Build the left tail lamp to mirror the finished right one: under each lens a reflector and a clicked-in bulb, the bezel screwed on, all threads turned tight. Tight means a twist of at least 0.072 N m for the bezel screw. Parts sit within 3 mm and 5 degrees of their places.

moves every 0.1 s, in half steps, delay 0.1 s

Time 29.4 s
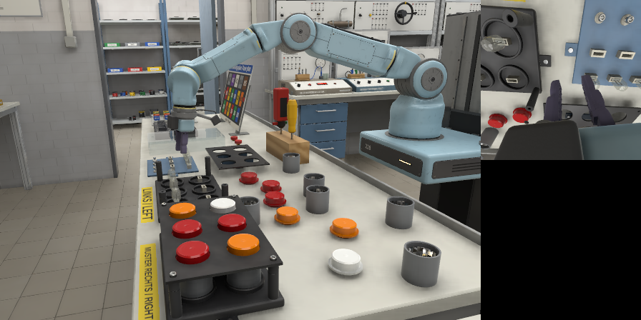C517 R458566500491600495451500587028e539488513

R491512633506500489500
R491512624504500490500
R492510603504500493500
R495506569
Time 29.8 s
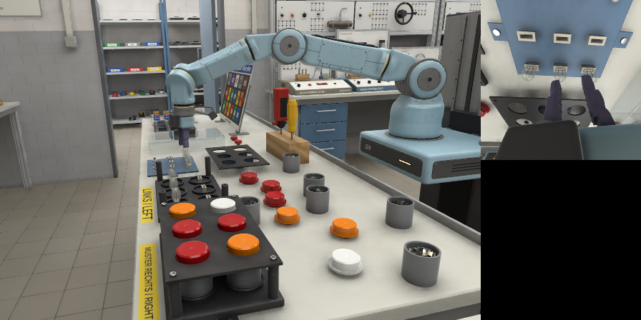C517 R456569530499600499451500587028e535498529

R497504534501500499500
hold
hold
hold
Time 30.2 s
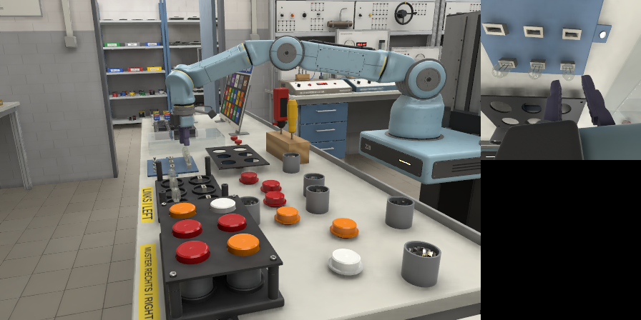C517 R456570535500600500451500587028e535501531

R499514501
R499528501
R500534503
R500530503
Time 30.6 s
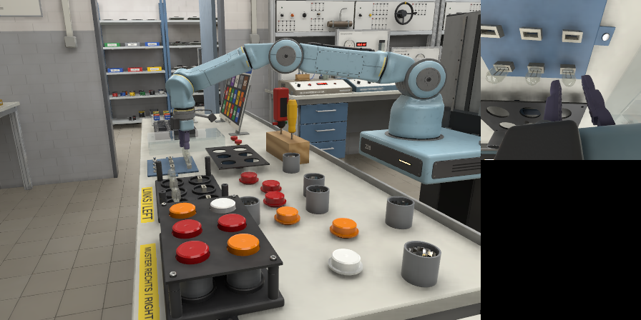C517 R455574535500600500451500587028e535503531

R499522501
R499512499
hold
hold
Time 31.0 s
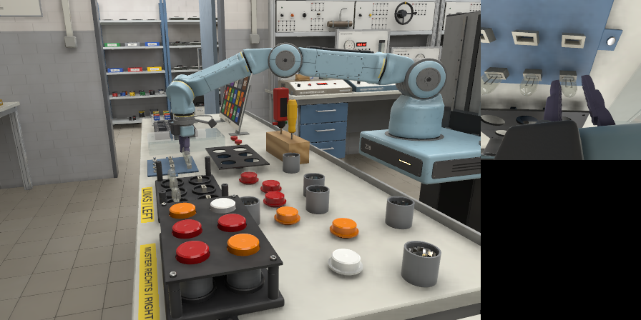C517 R455578535500600500451500587028e534506531

hold
hold
R500500500501500499483
R501502501
R500502500500500500500
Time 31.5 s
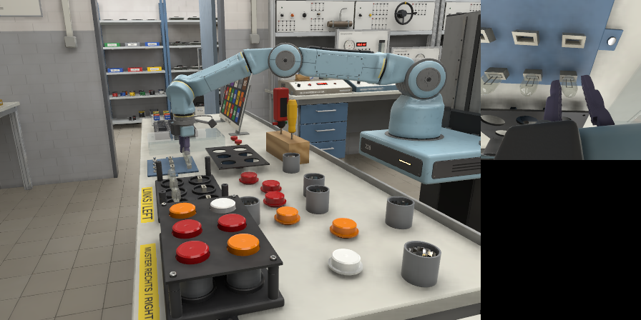C517 R455578535500600500451500587024e534506531

R500502500
hold
hold
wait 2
R500488500
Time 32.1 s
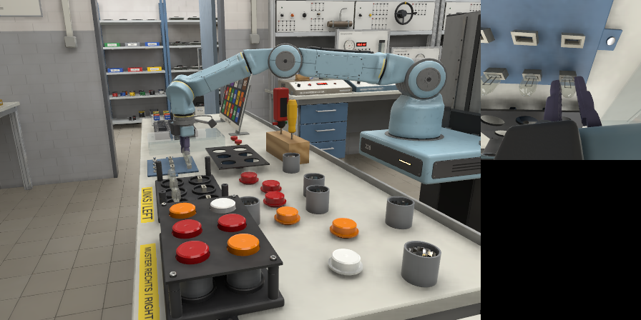C517 R455578535500600500451500587019e534506531

R501472496
R506444480
R512428458
R522444425
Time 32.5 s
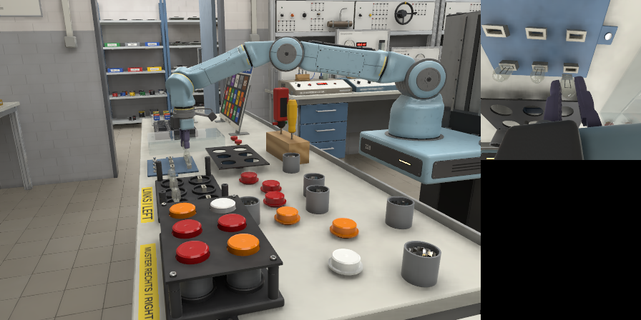C517 R456569532500600500451500587018e535501530

R529476398
R533500383
R535510381
R534514384
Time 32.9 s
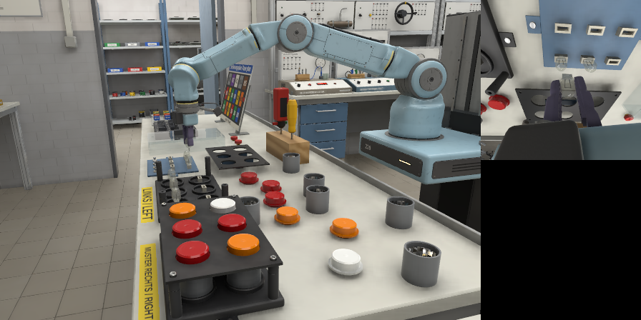C517 R464565507500600501451500587018e539486516

R533516383e513486442
R533516380
R532514390
R526512412
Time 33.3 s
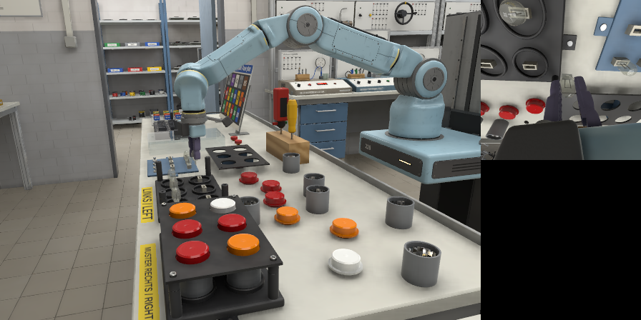C517 R471569482500600501451500587018e542484503

R519508439
R507504470
R501502490
hold
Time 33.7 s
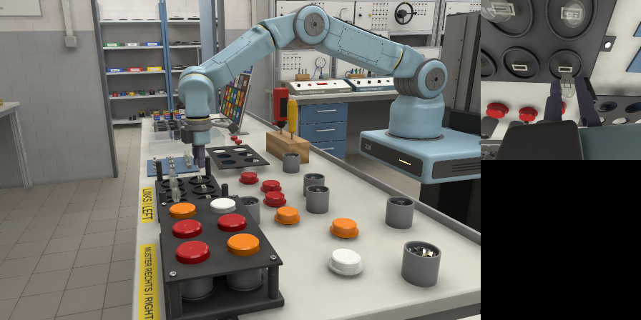C517 R474570474500600501451500587018e543485498

hold
R500508500
R501516499
R500518497
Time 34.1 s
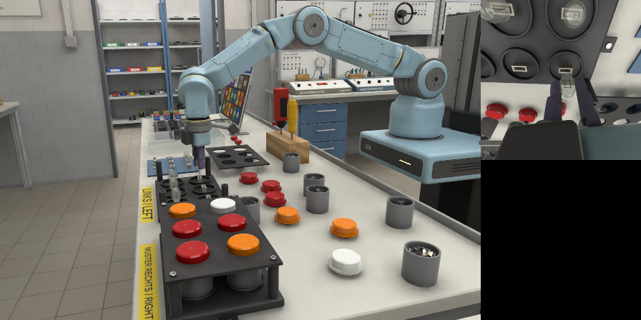C517 R474571474500600501451500587018e543485498

R499516499
R500516500
R500518500
R500520500
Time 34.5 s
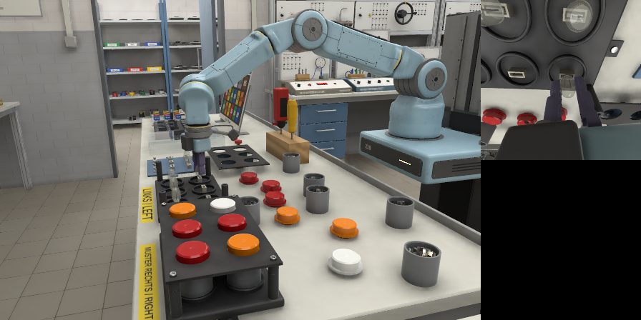C517 R473575473500600500451500587018e542487498

R500522500
R501522501500500500500
hold
R501512501
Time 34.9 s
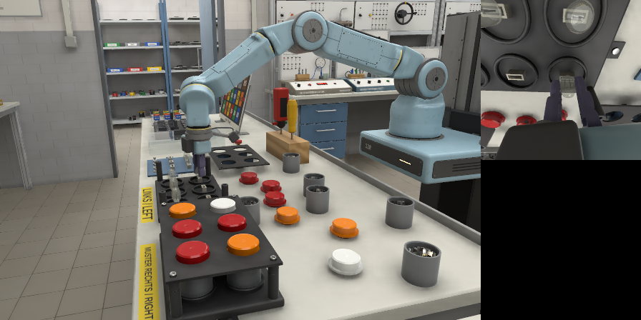C517 R473576473499600501451499587018e542488497

R501504501
R501502501
hold
hold
R501502501500500500510
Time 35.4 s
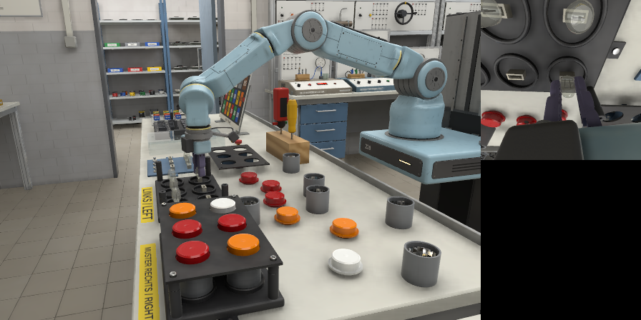C517 R473576473500600500451500587018e542488498

R501502501500500500509
hold
hold
hold
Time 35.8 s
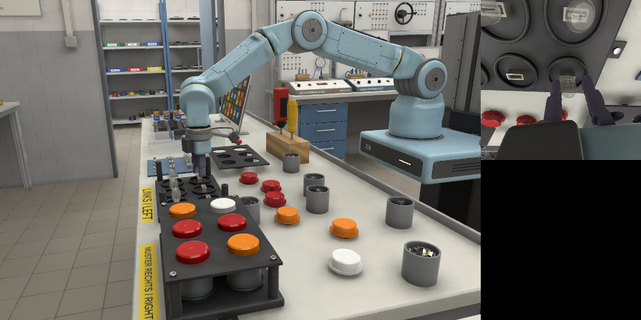C517 R474576473500600500451500587028e542488498

hold
R500498500
R500494497
R500472497
R500448503
R494436523
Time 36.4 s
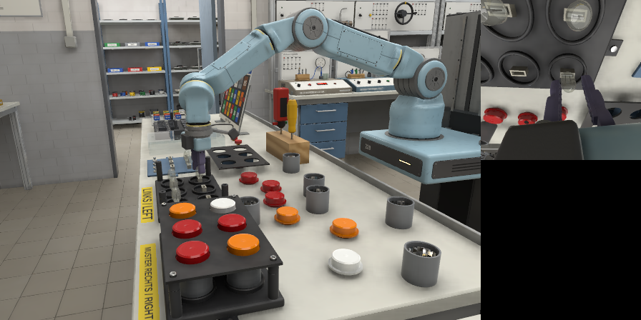C517 R474570473500600500451500587028e543484498

R486444548
R474470582
R470500606
R465518619
